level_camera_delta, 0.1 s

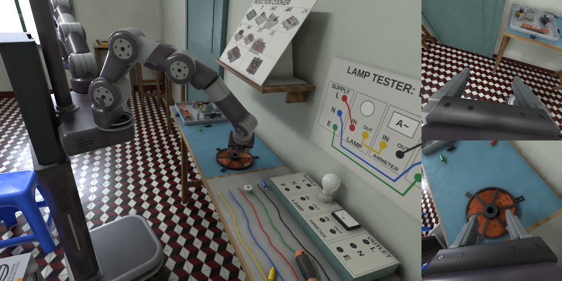R 138 525 882, 3 79 62, 100 -1 -4, 61. L -583 462 1425, 68 66 33, 42 2 -91, 94. Base. Camera 603, 2 49 87, 100 -5 0

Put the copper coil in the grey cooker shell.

R498510511500500500500 L500500500 B500500500
